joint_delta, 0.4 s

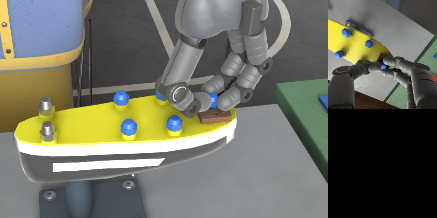R joints 132 -11 -106 96 -60 38 84, 550 332 174, 0 -1 -100, -47 88 -1, 3, tips 0 -15 158, 15 11 160, -15 9 160. Torso joints 549. Camera 1050 174 568, -77 16 -61, 17 99 4

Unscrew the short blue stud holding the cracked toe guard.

R559484437509614538050497t500504499i500494497m500496498
